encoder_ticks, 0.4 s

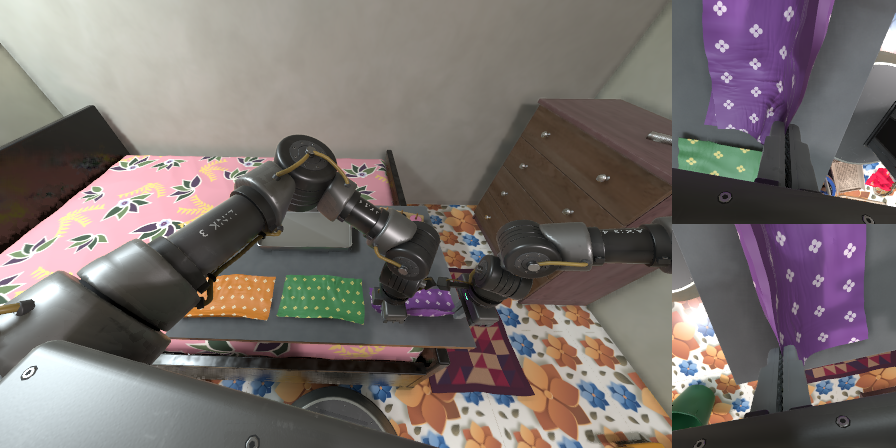R joints 95 35 -124 120 -59 -14 69, 431 -255 789, 4 2 -100, 98 18 4, 2. L joints 90 -14 -115 96 -66 -4 119, 397 -63 787, 4 1 -100, -98 -18 -4, 2. Torso joints 698. Base. Head 12 47. Camera 130 15 1394, 67 15 -73, 21 -98 0
3125,2451,636,3409,1377,1891,2834,2,3076,1891,741,3136,1294,1998,3406,2,698,0,0,2048,2187,2581

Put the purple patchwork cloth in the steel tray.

3243,2428,687,3439,1325,1955,2927,0,3196,1947,801,3197,1242,2043,3380,0,699,0,0,2048,2187,2581
